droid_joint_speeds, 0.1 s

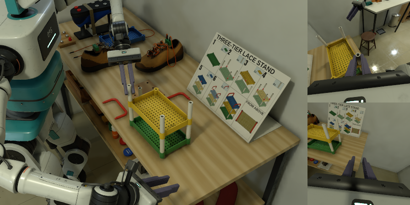R joints 53 73 -59 66 -40 55 -77, 586 -444 164, 61 60 -52, 70 -71 0, 30. L joints 108 38 -121 120 -93 15 6, 424 -37 189, 20 -75 -63, -97 -25 -1, 15. Torso joints 358. Camera 577 -1042 979, -5 77 -64, 100 5 -1

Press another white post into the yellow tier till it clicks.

[0.01, -0.02, 0.00, -0.02, -0.01, 0.01, 0.00, 0.76, -0.03, -0.04, 0.06, -0.12, 0.52, 0.10, -0.49, 1.00, -0.001]
